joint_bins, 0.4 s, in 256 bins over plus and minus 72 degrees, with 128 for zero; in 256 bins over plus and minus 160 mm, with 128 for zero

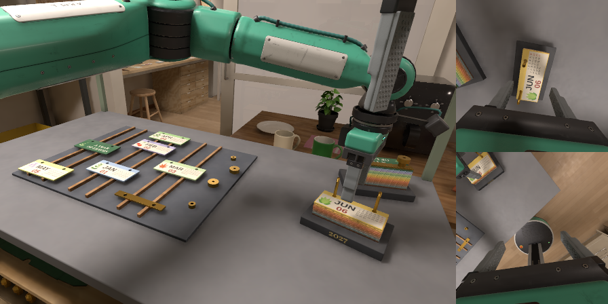R joints 118 27 -90 102 -63 97 -103, 498 -60 334, 0 0 -100, 0 -100 0, 110. L joints 99 21 -107 69 103 -80 -24, 723 128 106, 0 0 -100, -94 -35 0, 72. Torso joints 619. Base. Camera 269 -131 387, 48 76 -43, 86 -51 4

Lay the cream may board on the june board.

128 128 128 128 128 128 128 255 135 151 128 159 125 126 140 167 128 128 128 128
